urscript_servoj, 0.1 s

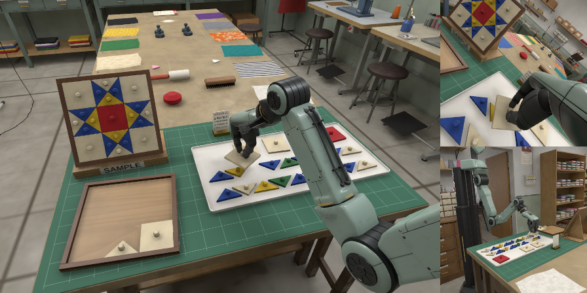R joints 17 14 116 -1 -92 1, 608 -142 87, 0 -1 -100, 95 -31 0, 1, tips 19 41 148, 22 69 150, 8 53 76, -13 51 68. Torso joints 653. Base. Camera 245 339 583, 53 -57 -63, -73 -69 0
servoj([0.2888, 0.2428, 2.0186, -0.0221, -1.6133, 0.0165])
rq_move(253)
set_thumb([0.019, 0.041, 0.148])
set_index([0.022, 0.069, 0.150])
set_middle([0.008, 0.053, 0.076])
set_ring([-0.013, 0.051, 0.068])
set_torso([0.653])
set_base([0.000, 0.000, 0.0000])

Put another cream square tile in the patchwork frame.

servoj([0.2039, 0.2462, 2.0142, 0.0041, -1.6181, 0.0017])
rq_move(255)
set_thumb([0.022, 0.050, 0.146])
set_index([0.024, 0.060, 0.147])
set_middle([0.008, 0.054, 0.075])
set_ring([-0.013, 0.052, 0.067])
